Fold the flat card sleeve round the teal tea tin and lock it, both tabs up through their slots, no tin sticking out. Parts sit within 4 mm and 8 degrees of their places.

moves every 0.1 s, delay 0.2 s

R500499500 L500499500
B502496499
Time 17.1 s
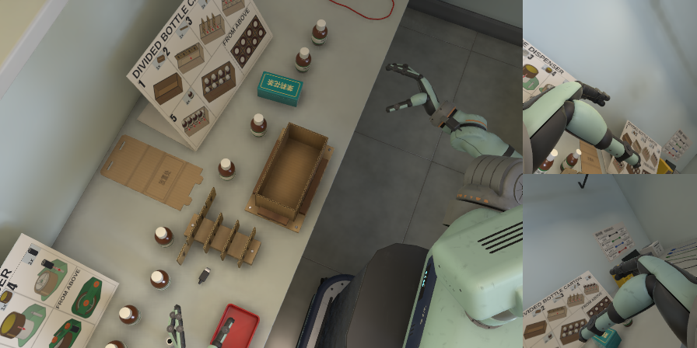C569 R573768403401509508506478597081t513490603i518589604m503590605e666774326 L473751275521490597597517481081t513510603i518411604m503411605e535789182

B506486497
B511474495
B515462492
B519453490
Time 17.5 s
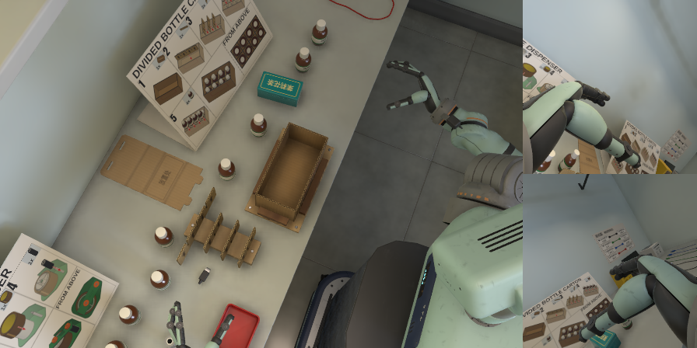C569 R574767406401509509506478597081t513490603i518589604m503590605e666775329 L472751278522489597596517480081t513510603i518411604m503411605e535789185

B522447489
B523445489
B522447489
B519453490
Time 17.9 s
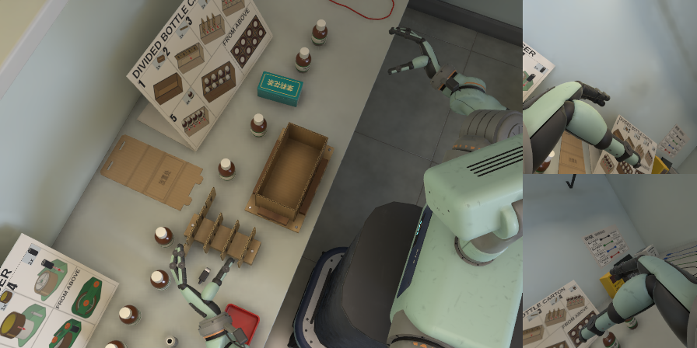C569 R577768432401509512509479597081t513490603i518589604m503590605e667774348 L472751307525490596596517477081t513510603i518411604m503411605e531789208

B516461492
B512471494
B506484496
hold
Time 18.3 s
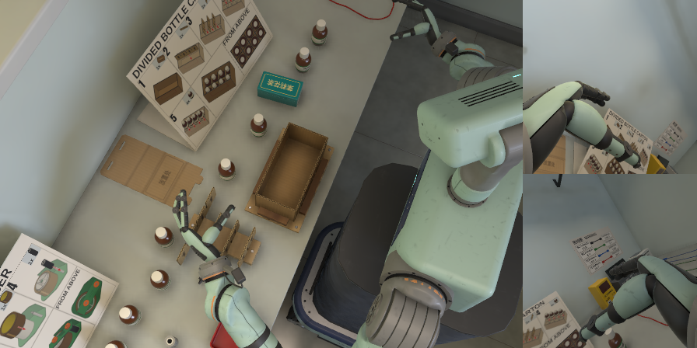C569 R581768454401509514512479597081t513490603i518589604m503590605e669775368 L472751332527490596595517475081t513510603i518411604m503411605e529789232

hold
hold
hold
hold
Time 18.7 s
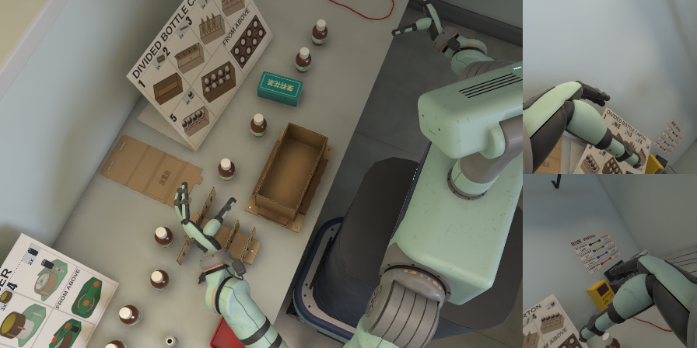C569 R582767454401509515512478597081t513490603i518589604m503590605e669774371 L473751333528490595595517474081t513510603i518411604m503411605e529789237

hold
hold
hold
hold
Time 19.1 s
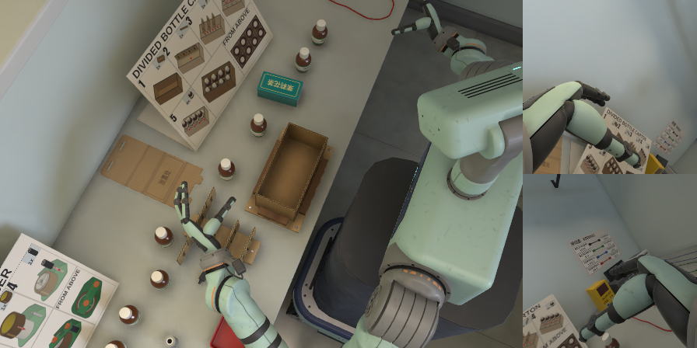C569 R581768456401509515512479597081t513490603i518589604m503590605e669775372 L473751334528490596595517474081t513510603i518411604m503411605e528789237

hold
Lm500501500
Li498500500m500513500
Li497500500m500540488
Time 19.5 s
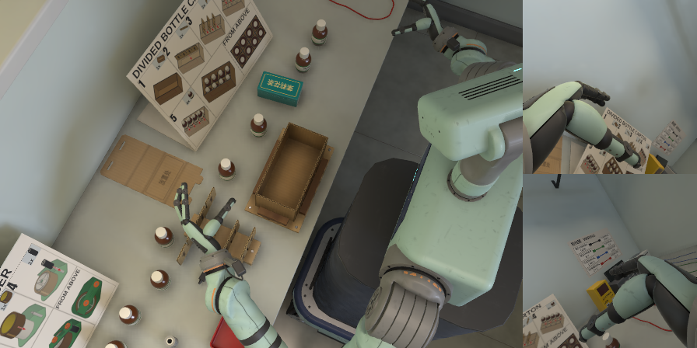C569 R581768455401509515512478597081t513490603i518589604m503590605e669775372 L473751333528490596595517474081t513510603i518411604m503411605e528789237

Li496500500m501546471
Li497500500m502536460
Lm502516469
Li499500500
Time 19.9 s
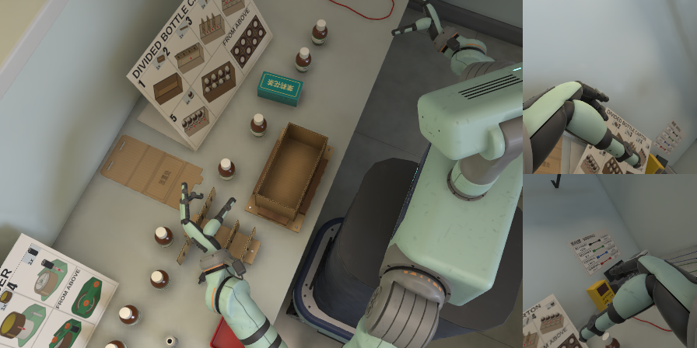C569 R581768455401509515512478597081t513490603i518589604m503590605e669775372 L473751334528490596595517474065t513510603i514411604m504454586e528789237

hold
Lm500500498
R493497495503498502500t500505501i500495501m500494500 L499502502498498503500t500495501i500505501
R479494487509495505500t500511501i500489501m500489500 L496509507495494508500t500491500i500510499
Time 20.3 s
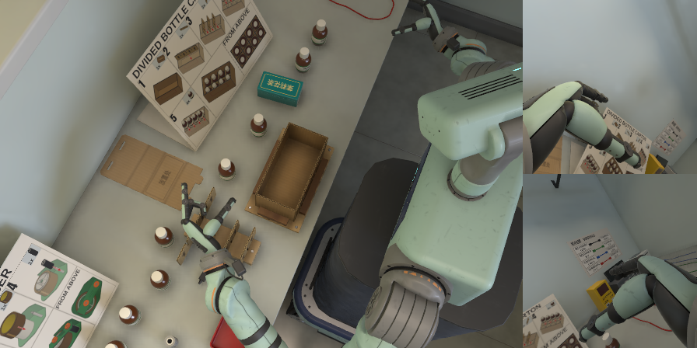C569 R581768455401509515512478597081t513490603i518589604m503590605e669775372 L473751334528490596595517474061t513510603i513411604m505464563e528789237

R470493483513493507500t500511501i500488501m500488500 L495513510493491512500t500489495i500511495
R469493482514492507500t500512500i500489500m500488500 L494514511492491513500t500487489i500512488
R470493482515492506500t500511500i500489500m500488500 L494514510491491513500t500488487i500511488
R472493483515492506500t500511500i500489500m500488500 L495511509491492514500t500488491i500510492
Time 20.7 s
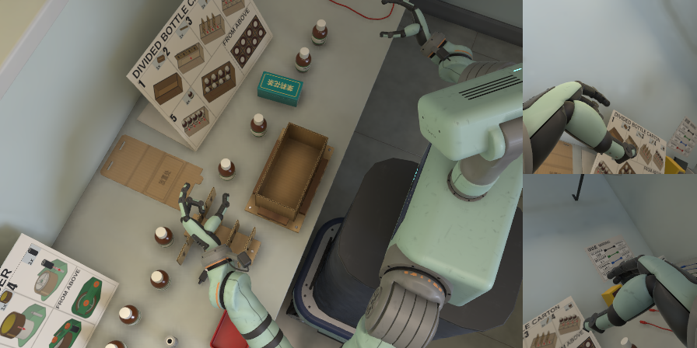C569 R572766449400500508508465594065t513500605i518577606m503578605e668777375 L471756337519501598594528481044t513500602i513423602m505463562e529791239

R473493483515492506500t500512500i500489500m500488500 L496510509491493514500t500495498i499500500
R474493483516493505500t500511500i500488500m500488500 L496509509491494514500t500494499i501506498m500500498
R476493484516493505500t500510500i500494500m500495500 L496507508490495514500t501496499i501505499m500501500
R477494484515493505500t500503500i500495500m500495500 L495506508490496514500t500493497i501508497m500500499
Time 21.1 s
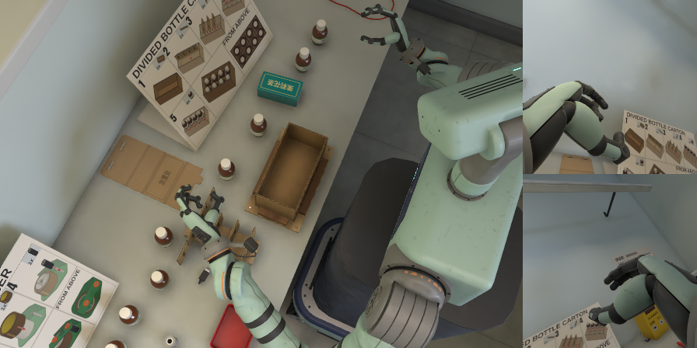C569 R559763441401490496502445584038t513514605i518564606m503564605e664781386 L468762341506517598588546487027t513488592i513432593m505463562e531794245

R478495485515493505500t500503500 L496506508490497514500t500500499i500501500m500500501
R479494485516493504500t500502499i500496499 L496505507489498514500t500500499i500502500
R480494485516493504500t501509498i500493498m500496499 L496504507489499514500t500495499i501507498m500500499
R480495485516494504500t500502500i500499500m500499500 L496504507489499514500t500501500i500499500m500500501
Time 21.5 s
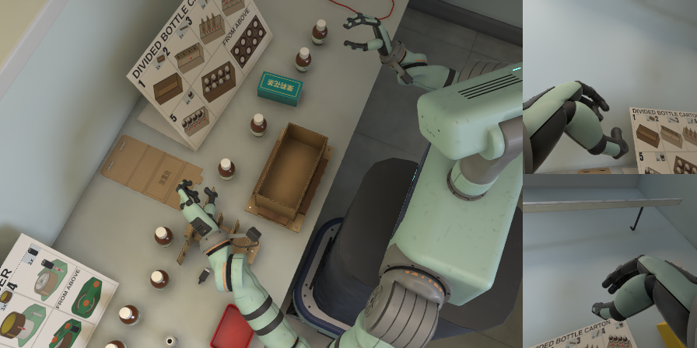C569 R549761434403485483499427568025t513520605i518557606m503557605e658785397 L465766345495532595577562483019t513483590i514439591m505463562e529795248

R481495485516494504500i500502501 L496504507489500514500t500501501
R482495486517494504500 L496503507488502513500m500500501
R483495487517494504500m500501500 L496503506488503513500
R484494487516494504500t500499500 L496503506488503513500e481487496
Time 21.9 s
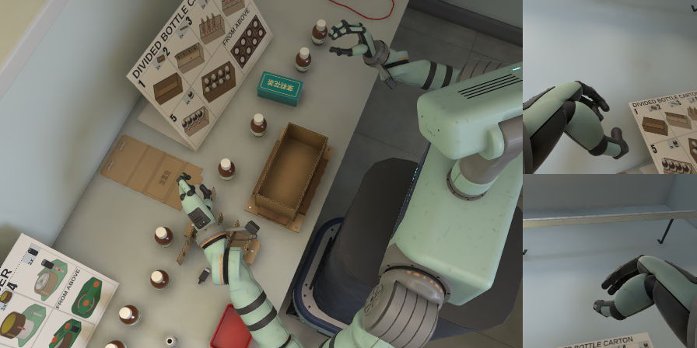C569 R540759427406485470499412548020t513523604i518556605m503556605e650787408 L463769348486545588562573472019t513483590i514439591m505464563e524792248

R484494487516495505500 L496503506488504512500e480485496
R485495487516495505500 L496503506488505511500e476479494
R486495487516495504500 L496503506487506511500e474474493
R487495489517495504500 L495504505487507510500e473470493
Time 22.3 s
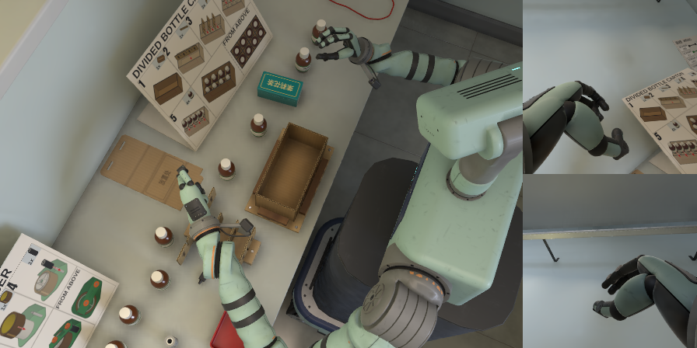C569 R532757421410487459503403524022t513522604i518556606m503557605e641787418 L461772351481558579546577455020t513484591i514438591m505463563e515786246

R487495489517495505500 L495504505487508509500e471466494
R487495489516496505500 L495504505487509508500e471462495
R488495490516496505500 L495504504487510508500e471459498
R489495490517496505500 L495504502487510507500
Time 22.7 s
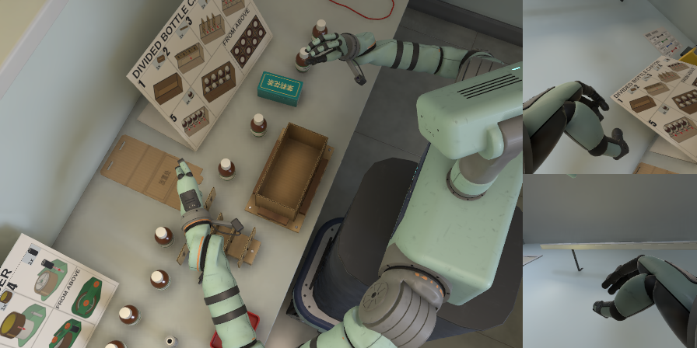C569 R526756416414492450509400500022t513522604i518556606m503557605e632785427 L458775354480570569528571436020t513484591i514438591m505463563e504774243

R489495490517496505500 L495505501486511505500
R490495491517496505500 L494504501486511504500
R490495492516496505500 L495504501487512503500
R490495492516496505500 L496504502487513502500
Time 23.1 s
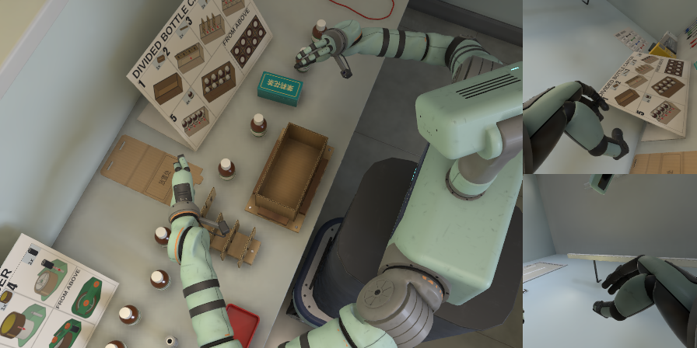C569 R520755412417499444518405476022t513522604i518556606m503557605e624782435 L455778355482581556510559420020t513484591i514438591m505463563e493757243

R491496492517496505500 L496503501487513501500
R491495493517496505500 L497502500487513499500
R491495493516496505500 L498502500487512498500
R492495493516496506500 L498501500488512497500
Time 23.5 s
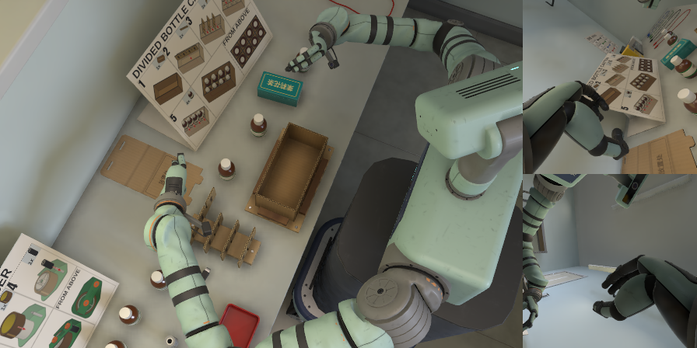C569 R516754408421507440528415454022t513522604i518556606m503557605e615776441 L453781355490590543492542410020t513484591i514438591m505463563e488752250

R493496493517496506500 L498501500488512497500
R493496493517496506500 L499500500487512496500
R493496494516496506500 L499499500486512496500
R494496494516496506500 L500497500486511496500
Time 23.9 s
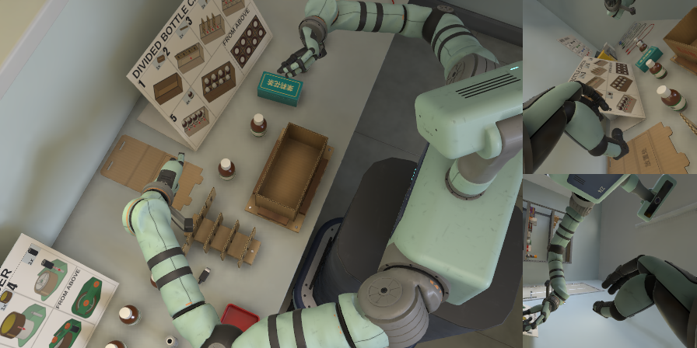C569 R512753405423515437538432437022t513522604i518556606m503557605e607770447 L452782355500597526476525406020t513484591i514438591m505463563e483748259

R494496495516496505500 L500496501485510497500
R495496494516496506500 L500496500485509497500
R497497495513497505500 L500496500488506498500
L500496500494503500500
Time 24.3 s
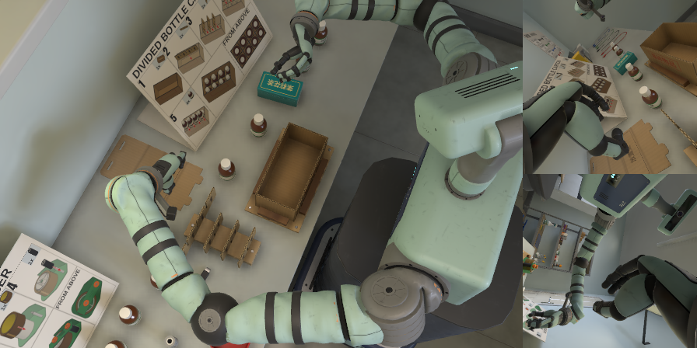C569 R508752403426524437547453426022t513522604i518556606m503557605e601763451 L452782355509600504461507408020t513484591i514438591m505463563e480741272

R501498498502500500500 L501497499
hold
hold
R500498499
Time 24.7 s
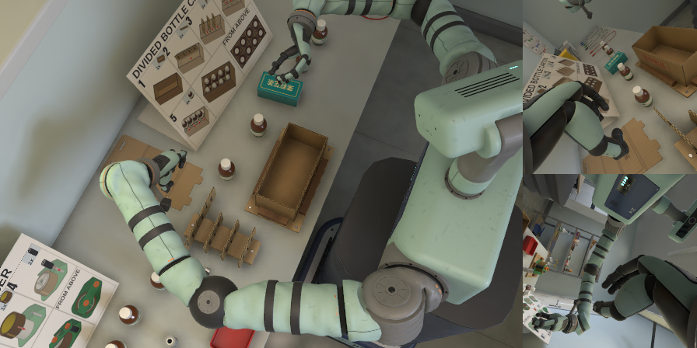C569 R508752403426527438550461423022t513522604i518556606m503557605e598759452 L451781354510599496458500409020t513484591i514438591m505463563e480738279

L501499499
L502498498
hold
hold
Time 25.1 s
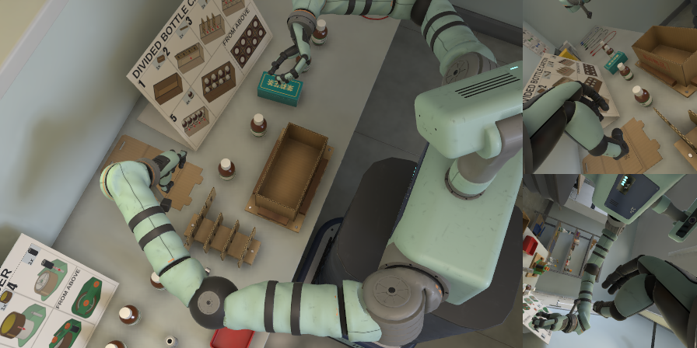C569 R508752403426527438550461423022t513522604i518556606m503557605e598759452 L451781354510599496458500409020t513484591i514438591m505463563e480738279

hold
R501499499 L501499499
R501503499e498505500 L501503499e500506504
R500510499e498510501 L501510499e499518503
R500516499e497515503 L500517499500500499500e497528502
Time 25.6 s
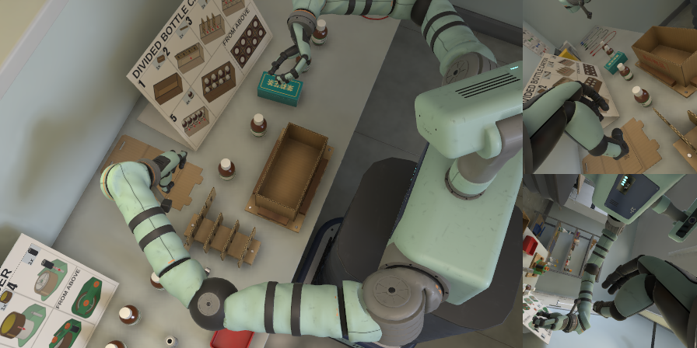C569 R508752402426527438550461423022t513522604i518556606m503557605e598759452 L452781354510599496458500409020t513484591i514438591m505463563e479738278

R500521499500500499500e498519504 L500522500e496533502
R499526500e498522504 L500526500e496535501
R500523500e498521504 L500523499e495531499
R501520499e498521504 L501520498e494528498
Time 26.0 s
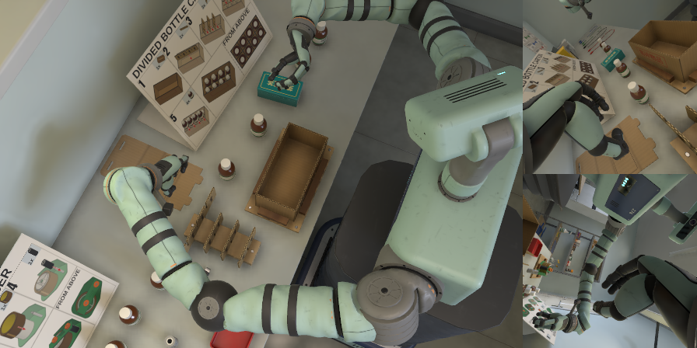C569 R508760402426527438550461423022t513522604i518556606m503557605e598765453 L452789354511599495458500409020t513484591i514438591m505463563e479748279

R502519498e498521504 L501519498e494527499
R501518498e497520504 L501518499500500500500e494526500
R501518499499500500500e497520504 L501518499e494525500
R501517500e497520504 L501518499e494525499
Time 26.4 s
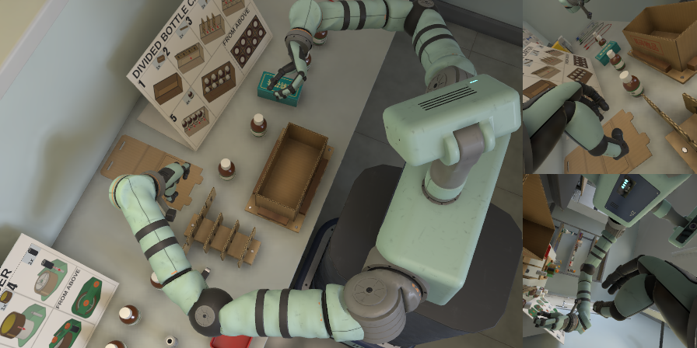C569 R507770403426527439550460423022t513522604i518556606m503557605e598774455 L451800354510599495458500409020t513484591i514438591m505463563e476762277

R501516499e497519505 L501517499e493524499
R501517499e497519505 L501516499e493524499
R501517499e497520505 L501516499e493524499
R501516498e497519505 L501516499e492524498
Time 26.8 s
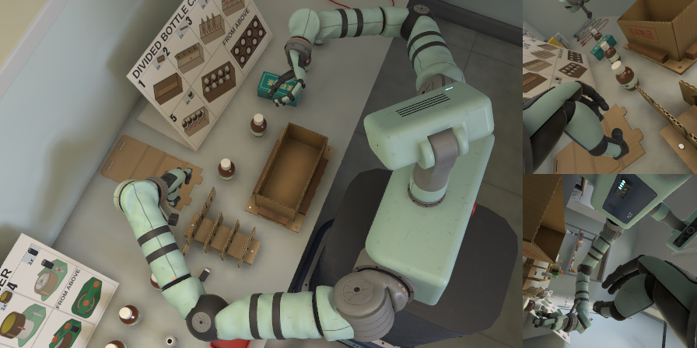C569 R507779403426527438549460423022t513522604i518556606m503557605e598783457 L451809354510599495458500409020t513484591i514438591m505463563e474773275

R502513498501500501500e497518506 L501512499e491522498
R502506498e497514505 L501505499e492517498
R502500499e497505503 L502499499500500501500
R502497499
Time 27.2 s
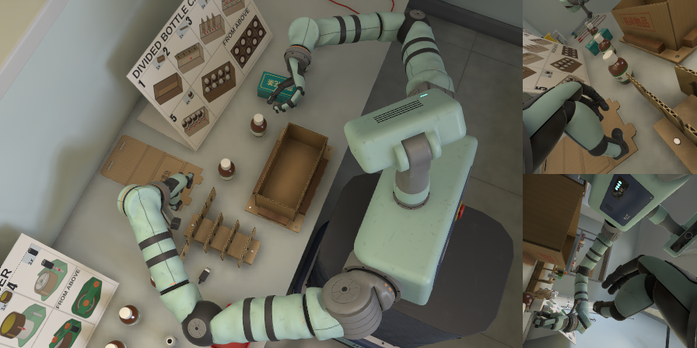C569 R507787403426527439550460423022t513522604i518556606m503557605e598791459 L451816354510599495458500409020t513484591i514438591m505463563e470783274

L502498498
hold
hold
R495501497505497502500 L500509500500500499500
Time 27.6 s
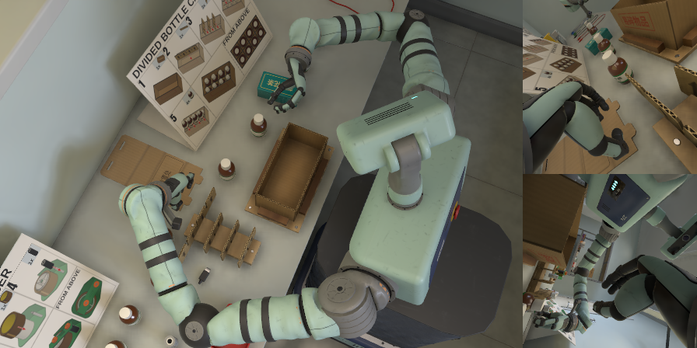C569 R508786402426527439550461423022t513522604i518556606m503557605e598791460 L452816354509599495458500409020t513484591i514438591m505463563e469784273

R492501495509495505500 L500517501
R490501495511495506500 L500521501
R491501495512495505500 L500520500
R491501494512495505500 L501517500500500499500
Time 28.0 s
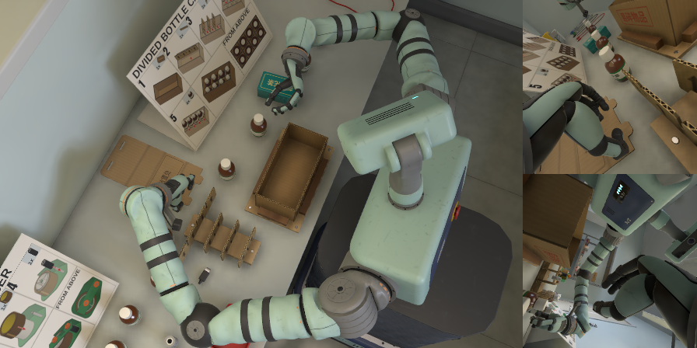C569 R506787402427528438554468422022t513522604i518556606m503557605e594790461 L452820354510599495458500409020t513484591i514438591m505463563e470787273

R490501494511495505500 L501515500
R490501494511495505500 L500512500
R491501494511495505500 L501510499
R494500496507497503500 L501506499
